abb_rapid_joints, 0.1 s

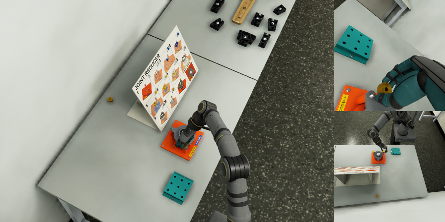R joints 54 41 6 72 30 84 -122, 409 -283 100, 1 1 -100, 44 90 1, 19, tips 12 22 104, 18 52 105, 3 54 105. Torso joints 534. Base. Camera 212 411 1598, 20 -47 -86, -89 -46 4
MoveAbsJ [54.4,41.3,5.6,72.3,30.3,84.1,-121.8], vmax, fine, tool0;
g_MoveTo 18.8;
Set_thumb [12.4,21.6,104.4];
Set_index [17.6,52.5,105.4];
Set_middle [3.4,53.6,105.4];
Set_torso [534.1];
Set_base [0.0,0.0,0.0];

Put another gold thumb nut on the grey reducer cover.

MoveAbsJ [55.0,42.5,5.3,70.7,29.4,85.5,-123.0], vmax, fine, tool0;
g_MoveTo 4.0;
Set_thumb [12.9,28.9,103.4];
Set_index [17.1,48.5,104.1];
Set_middle [3.1,50.6,104.4];
